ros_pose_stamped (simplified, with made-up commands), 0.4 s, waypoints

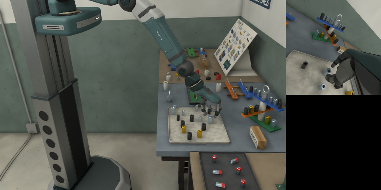R 748 -36 52, 1 5 -100, 99 -15 0, 15, tips 15 25 124, 16 68 125, 7 43 74. Base. Camera 844 -1046 662, -33 82 -46, 93 35 -4
pose: {position: {x: 0.7480, y: -0.0365, z: 0.0521}, orientation: {x: -0.757, y: -0.652, z: -0.019, w: 0.018}}
gripper: {position: 0.0153}
thumb: {thumb_x: 0.0151, thumb_y: 0.0254, thumb_z: 0.1239}
index: {index_x: 0.0155, index_y: 0.0684, index_z: 0.1253}
middle: {middle_x: 0.0066, middle_y: 0.0431, middle_z: 0.0745}
base: {forward: 0.0000, left: 0.0000, turn_left: 0.000}

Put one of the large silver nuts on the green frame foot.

pose: {position: {x: 0.7490, y: -0.0328, z: 0.0396}, orientation: {x: -0.756, y: -0.654, z: -0.020, w: 0.017}}
gripper: {position: 0.0157}
thumb: {thumb_x: 0.0153, thumb_y: 0.0251, thumb_z: 0.1239}
index: {index_x: 0.0155, index_y: 0.0679, index_z: 0.1252}
middle: {middle_x: 0.0065, middle_y: 0.0433, middle_z: 0.0741}
